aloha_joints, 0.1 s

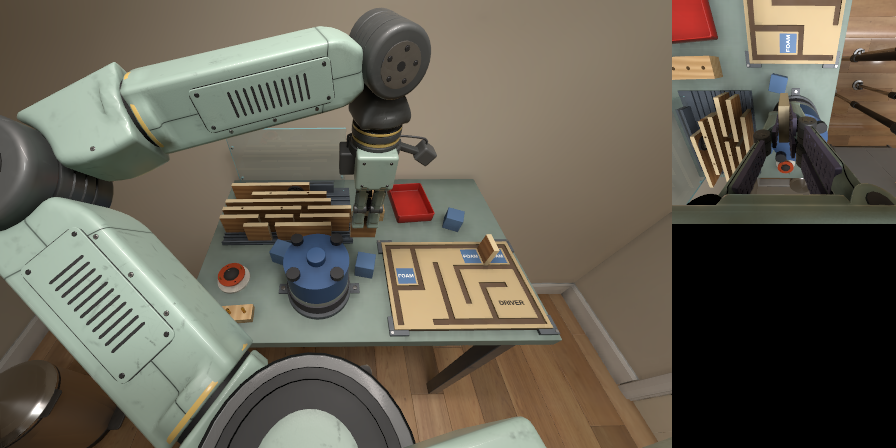R joints -45 113 63 125 56 97 16, 526 -143 207, 1 1 -100, -97 23 -1, 11. Torso joints 616. Base. Head -14 49. Camera 232 -19 543, 64 -16 -75, -24 -97 0
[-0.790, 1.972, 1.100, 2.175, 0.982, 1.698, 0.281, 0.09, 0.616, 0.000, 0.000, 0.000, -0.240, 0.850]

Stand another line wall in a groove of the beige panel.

[-0.645, 1.956, 1.139, 2.220, 1.011, 1.651, 0.116, 0.00, 0.616, 0.000, 0.000, 0.000, -0.239, 0.850]
